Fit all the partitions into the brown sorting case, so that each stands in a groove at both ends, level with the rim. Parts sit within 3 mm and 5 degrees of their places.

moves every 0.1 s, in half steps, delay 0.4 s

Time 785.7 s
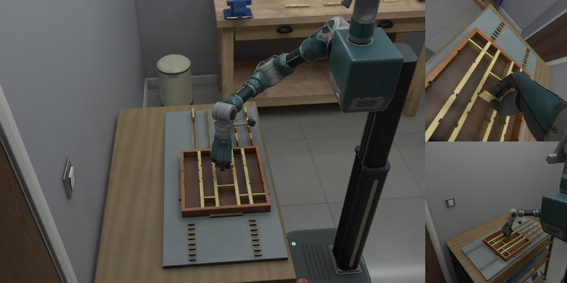C541 R505810568493596529497529404001t515538624i524554625m506554625r490543556l478541551e553755643

R501502498492498492500
R500502502485492491500
R501502504479486491500
R500504510468490494500
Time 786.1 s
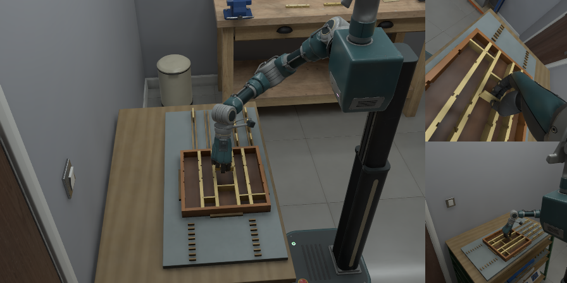C541 R505813567494597523499523403001t515538624i524554625m506554625r490543556l478541551e555757643

R500506516460496498500
R501504514473500500500
hold
R501500498
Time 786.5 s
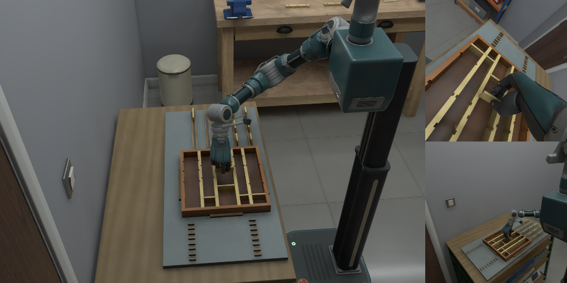C541 R505814567499599512506512401001t514538624i524554625m506554625r490543556l478541551e555757644

R501500498500500500500
hold
hold
hold
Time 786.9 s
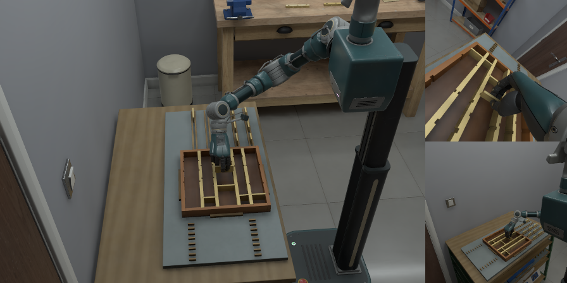C541 R505814569500600493508493401001t514538624i524554625m506554625r490543556l478541551e560759648

hold
R501514498
R502528500
R502532500
